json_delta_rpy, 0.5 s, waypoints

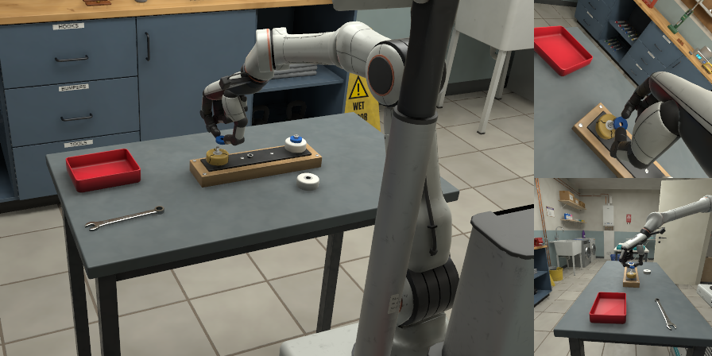R 688 120 92, 0 0 -100, 95 31 0, 10, tips 24 43 155, 25 85 157, 9 63 90, -14 61 80, -32 59 73. Camera -654 622 791, 79 -37 -49, -39 -92 6

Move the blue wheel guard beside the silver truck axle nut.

{"arm": {"position": {"x": 2.5, "y": -90.5, "z": -6.2}, "rotation": {"roll": 0.0, "pitch": 0.1, "yaw": 0.0}, "grip": 0.00, "thumb": {"thumb_x": 0.6, "thumb_y": 5.8, "thumb_z": -2.1}, "index": {"index_x": 1.0, "index_y": -5.4, "index_z": -2.5}, "middle": {"middle_x": 0.0, "middle_y": 0.1, "middle_z": 0.2}, "ring": {"ring_x": -0.2, "ring_y": 0.1, "ring_z": 0.4}, "little": {"little_x": 0.7, "little_y": -0.4, "little_z": 0.2}}}
